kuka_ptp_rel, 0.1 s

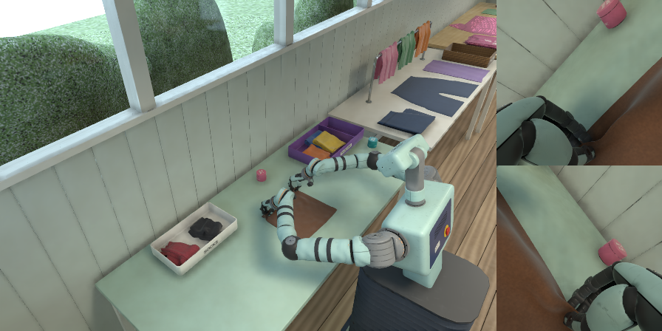R joints 78 42 -60 80 66 -70 65, 677 -108 18, 5 2 -100, 97 22 6, 2, tips 13 34 103, 18 48 105, 4 49 105. L joints 77 41 -59 81 63 -82 83, 675 119 17, 5 0 -100, -100 -1 -5, 1, tips 13 -34 103, 18 -48 105, 4 -48 104. Torso joints 158. Base. Camera -134 1126 1267, 54 -59 -59, -76 -65 -5

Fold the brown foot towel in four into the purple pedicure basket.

R: PTP_REL {A1 0.17, A2 -0.27, A3 0.01, A4 -0.54, A5 0.08, A6 0.11, A7 -0.29}
R: GRIP(0.0)
R: SET_thumb({thumb_x -1.1, thumb_y -4.2, thumb_z 2.3})
R: SET_index({index_x -0.1, index_y 3.1, index_z 2.0})
R: SET_middle({middle_x -0.4, middle_y 2.0, middle_z 1.3})
L: PTP_REL {A1 0.01, A2 0.01, A3 0.03, A4 -0.07, A5 0.02, A6 0.05, A7 -0.10}
L: GRIP(0.5)
L: SET_thumb({thumb_x 0.0, thumb_y 4.8, thumb_z 2.2})
L: SET_index({index_x 1.0, index_y -3.7, index_z 2.2})
L: SET_middle({middle_x -0.4, middle_y -1.3, middle_z 0.8})
